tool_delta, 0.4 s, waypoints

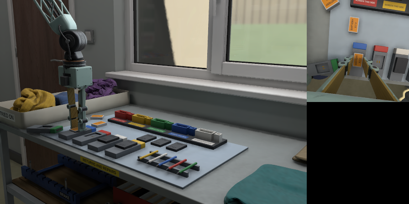R -311 384 1294, 0 100 0, 76 0 -65, 38. Base. Camera 439, 0 22 98, 100 0 0

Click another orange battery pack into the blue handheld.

R500500503500500500511 B500500500
